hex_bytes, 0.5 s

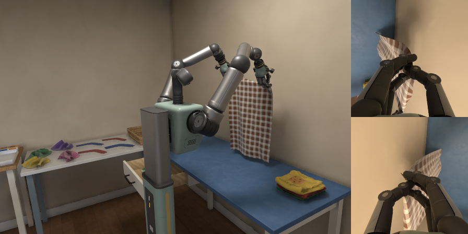R 599 130 1528, 46 83 31, -72 56 -42, 0, tips 0 1 141, 23 -4 141, 0 15 149, -23 -3 142. L 428 97 1803, 49 83 27, 69 -56 46, 0, tips 0 -2 140, 23 6 141, 0 -14 149, -23 4 143. Base. Camera 1559, -1 21 98, 100 5 0

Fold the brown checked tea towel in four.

80C80E803800800800FFF8008008008008008008008008008008008008127FE80680980A992FFF800800800800800800800800800800800800800800800
